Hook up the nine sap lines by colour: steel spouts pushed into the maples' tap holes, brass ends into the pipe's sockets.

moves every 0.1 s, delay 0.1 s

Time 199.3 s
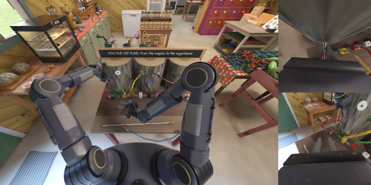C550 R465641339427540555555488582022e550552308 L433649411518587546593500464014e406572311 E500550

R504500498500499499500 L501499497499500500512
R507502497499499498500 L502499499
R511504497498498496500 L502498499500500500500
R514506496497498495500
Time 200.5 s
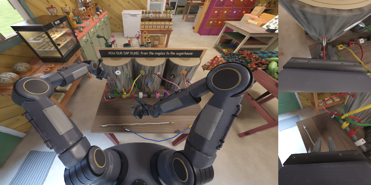C550 R485650335434565537541489591022e566547300 L431635404518587546593500464023e405565304 E500550

R525510494495495491500 L491454470501496501500e501473466
R526510494495495491500 L493459469502492502500
R526509494495495490500 L496471470503487502500
R526509494495495489500 L497484473504483502500
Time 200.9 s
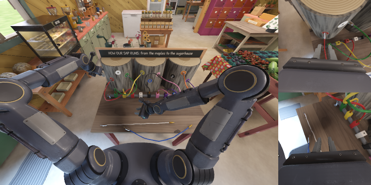C550 R495654333442576527533491594022e573548298 L427617392513586550596502472023e405553289 E500550

R526510495496495490500 L499493476505482502500
R527510496496495490500 L499496477505482502500
R526510496496496489500e504500497 L500497477505482502500
R525509495497496489500 L500497478506482502500
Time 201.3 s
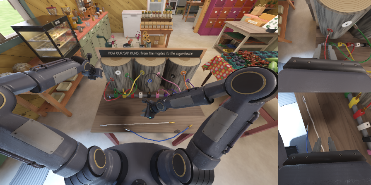C550 R506658331452586518525493597022e577548295 L426614382496582557600506497023e411543276 E500550

R525509496497496489500 L500497477506482501500
R525509497497496489500 L500497477506482501500
R525509497498496488500 L500499476506481500500
R526509497498496488500 L500501476506481500500
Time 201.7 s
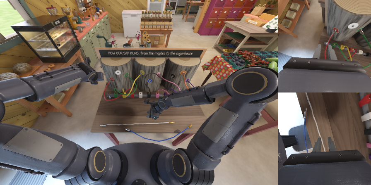C550 R518663330468594511517494598022e576546294 L426613372477576561596507527023e417538267 E500550

R526509497498497489500 L499503475506481499500
R525509497498497489500 L500505475506481499500
R525508498498497488500 L500509475505481499500
R525507499498497488500 L499511475505481498500
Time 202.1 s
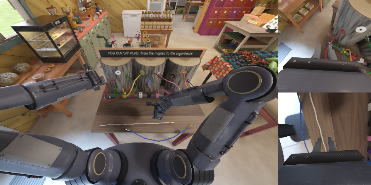C550 R527666329481598508512494599022e574546294 L426615363464572559587503549023e419537264 E500550

R524507499499498488500 L499513475505482497500
R524508498499498488500 L500515475506482497500
R524508498499498488500e491501507 L500516475505481497500
R524507499499498488500e492502508 L500517475505481497500
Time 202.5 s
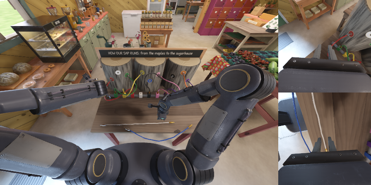C550 R538670329498600505508495600022e570545296 L426621353451569554571495570023e420537265 E500550

R524506499499498488500 L500517474505482497500
R524506499499498488500 L500519474505482497500
R524506499499498487500 L500524473504481496500
R524506499499499487500 L501530474502481494500
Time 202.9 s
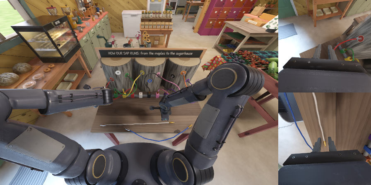C550 R548673329515599504504496600022e566546299 L425629342441568544550487586023e421538271 E500550

R524506499499499488500 L501539474500482493500
R524506498499499488500 L501545476498484492500e499513535
R523505499499499488500 L502550478495486491500
R522505499498499488500 L502553480493487490500
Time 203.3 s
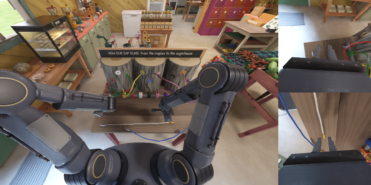C550 R558676329532595502501497600022e560548303 L426646332439574529526484595023e422541283 E500550

R522505499498499489500 L503555480491487490500
R520506498499499490500 L503554482490488491500
R516510498499499492500 L502550484491490492500
R510513498499500494500 L501544487493493494500
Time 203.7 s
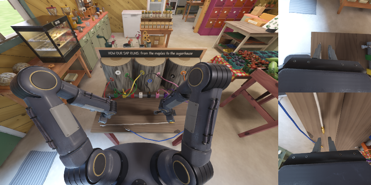C550 R567678328546589501500499600022e555551307 L427669325446584508506495600023e421552301 E500550

R505512499e494512514 L501533491496496496500e495526525
R502509499e498508509 L501521496e497519517
Re500505504 L501510498500499499500
L501503499
